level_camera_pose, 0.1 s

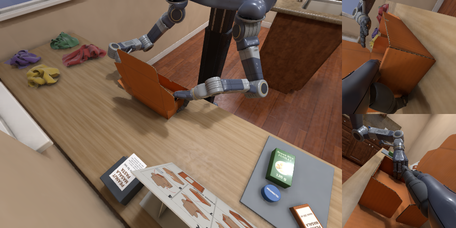R -171 585 707, 42 87 -26, 60 -49 -64, 26, tips 49 105 75, 26 139 102, 4 154 102, -17 145 98, -40 123 85. L 12 620 520, -41 86 -29, 74 13 -66, 17, tips 15 -31 125, 21 -63 125, 4 -63 125, -13 -63 122, -27 -65 110. Base. Camera 638, -2 79 61, 100 2 0
R457646427542587474560451436026t500500500i500500500m500500500r500500500l500500500 L503655380459586471574513434017t500500500i500500500m500500500r500500500l500500500 B500500500

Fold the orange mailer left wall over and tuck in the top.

R446642433533589469555455430028t505499499i500505494m500499501l499499500 L503657380464586465577506436000t500497500i500503500m500505500r500505500l500506500
